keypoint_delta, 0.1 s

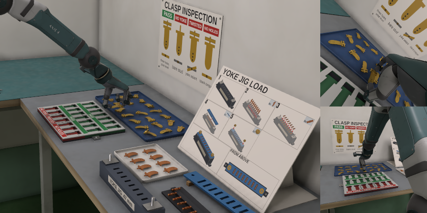R -123 642 1658, 1 100 0, 88 -1 48, 26, tips 16 19 107, 17 74 108, 6 45 64. Base. Camera 672, 2 35 94, 100 -6 0

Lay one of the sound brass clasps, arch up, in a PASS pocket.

R463500474511500508485501492t500504499i501496499m500500500
